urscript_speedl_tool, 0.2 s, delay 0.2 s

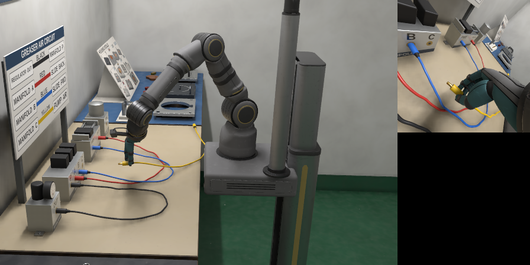R -210 661 1453, -3 99 -11, -24 10 97, 7, tips 13 32 103, 20 52 105, 5 50 104. Base. Camera 1558, 1 35 93, 100 -3 0

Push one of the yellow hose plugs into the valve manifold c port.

speedl(in_tool([0.097, 0.053, 0.046, 0.03, 0.07, 0.59]), a=5)
rq_move(255)
set_thumb([0.000, 0.000, 0.000])
set_index([0.000, 0.000, 0.000])
set_middle([0.000, 0.000, 0.000])
set_base([0.000, 0.000, 0.00])
